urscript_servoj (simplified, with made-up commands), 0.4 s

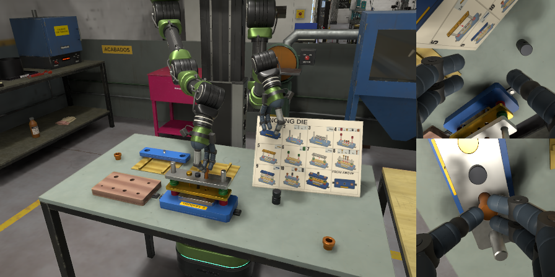R joints -35 50 44 -25 -72 -129, 657 154 1045, -12 3 -99, -97 21 12, 4, tips 0 -11 144, 12 10 146, -12 11 147. L joints 12 5 131 -18 -99 -161, 460 340 1123, 0 0 -100, 77 64 0, 41, tips 0 29 145, 12 -28 146, -12 -29 147. Torso joints 754. Base. Camera 1504 453 1540, -87 -29 -40, -31 95 -2
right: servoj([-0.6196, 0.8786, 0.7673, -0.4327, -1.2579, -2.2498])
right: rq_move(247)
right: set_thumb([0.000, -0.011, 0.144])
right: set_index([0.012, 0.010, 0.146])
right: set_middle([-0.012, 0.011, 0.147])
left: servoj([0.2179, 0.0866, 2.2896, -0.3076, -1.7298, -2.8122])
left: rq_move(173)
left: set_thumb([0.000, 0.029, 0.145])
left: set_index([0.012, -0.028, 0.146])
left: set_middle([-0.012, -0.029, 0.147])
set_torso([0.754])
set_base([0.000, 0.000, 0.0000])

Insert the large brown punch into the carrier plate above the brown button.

right: servoj([-0.6178, 0.8752, 0.6993, -0.4451, -1.2003, -2.2225])
right: rq_move(255)
right: set_thumb([0.000, 0.002, 0.139])
right: set_index([0.012, -0.002, 0.142])
right: set_middle([-0.012, -0.002, 0.142])
left: servoj([0.2177, 0.0925, 2.2836, -0.3078, -1.7314, -2.8126])
set_torso([0.753])
